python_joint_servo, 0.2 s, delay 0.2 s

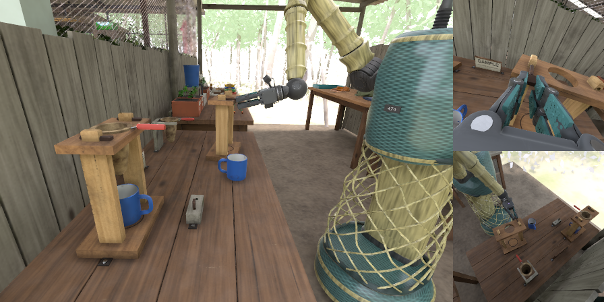R joints 144 20 12 136 34 79 154, 695 -333 1031, 81 -52 -27, -53 -85 2, 15. Torso joints 599. Base. Camera 1170 537 1187, -40 -84 -36, -91 42 2
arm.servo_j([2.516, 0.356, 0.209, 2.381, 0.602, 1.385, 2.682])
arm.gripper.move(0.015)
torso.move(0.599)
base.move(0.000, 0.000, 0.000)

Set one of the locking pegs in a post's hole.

arm.servo_j([2.517, 0.356, 0.211, 2.383, 0.605, 1.383, 2.680])
arm.gripper.move(0.032)
